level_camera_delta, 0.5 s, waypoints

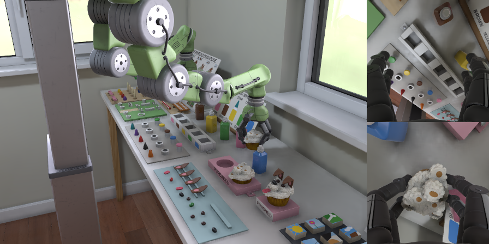R 257 576 1228, 0 100 0, -87 0 50, 49, tips 18 -33 146, 18 31 146, -18 30 146, -18 -30 146. L 5 476 1566, 0 100 0, 94 0 -34, 126, tips 18 74 147, 18 -74 147, -18 -74 147, -18 74 147. Base. Camera 639, -1 37 93, 100 2 0

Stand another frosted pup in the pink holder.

R495434497499501500483t500505500i500494499m500496500r500505500 L500500500500500500500 B500500500
